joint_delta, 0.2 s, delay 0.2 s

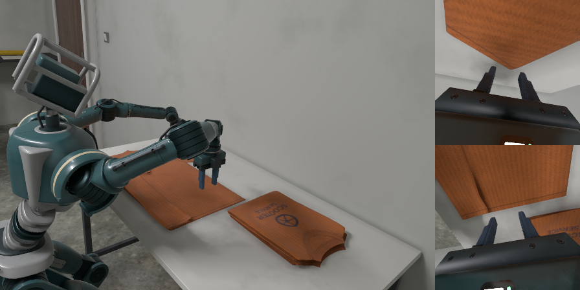R joints -45 139 45 100 -59 76 -48, 462 -242 924, 0 0 -100, 100 -1 0, 47. L joints 96 25 -108 48 91 -53 26, 736 251 852, 54 0 -84, 1 100 1, 49. Torso joints 260. Base. Camera -230 -1034 1491, 63 69 -37, 76 -65 8

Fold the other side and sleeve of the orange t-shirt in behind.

R501499500499501502498500 L496495502490499504496500 B500500500
